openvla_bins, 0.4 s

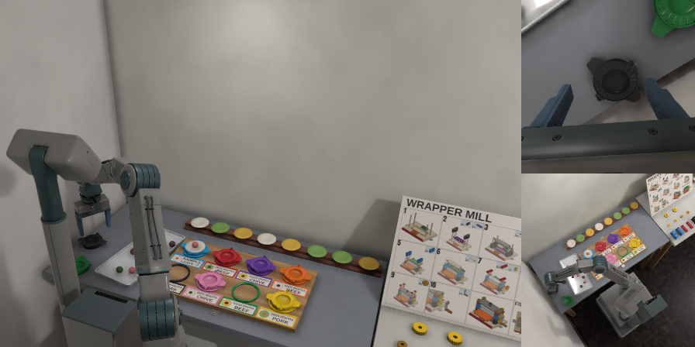R -607 199 1715, -7 87 49, -79 26 -56, 88. Base. Camera 1071, 3 -89 -46

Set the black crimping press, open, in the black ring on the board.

113 139 142 128 121 125 204 128 128 128
